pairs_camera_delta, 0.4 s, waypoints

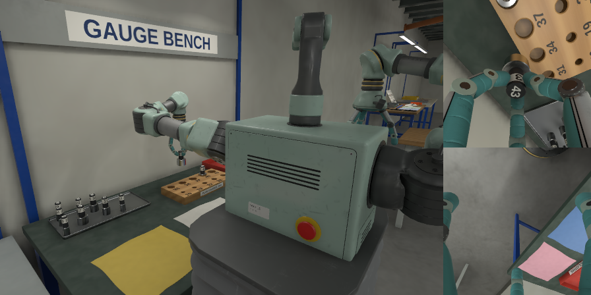R 467 -34 853, 0 97 26, -75 -17 63, 142, tips 0 -82 147, 71 41 147, -71 41 147. L -192 24 1235, 1 97 26, 75 17 -64, 18, tips 0 16 146, 16 -9 146, -14 -8 146. Base. Camera 1372, 0 -97 -26

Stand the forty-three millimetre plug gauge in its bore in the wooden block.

R: position x=+0 y=+0 z=+0 | L: position x=+135 y=-19 z=+95 rotation rx=+0.0 ry=+0.3 rz=+0.2 grip=-14 thumb thumb_x=+0 thumb_y=-15 thumb_z=-8 index index_x=-20 index_y=+11 index_z=-13 middle middle_x=+21 middle_y=+12 middle_z=-13 | base forward=+0 left=+0 turn_left=+0.0
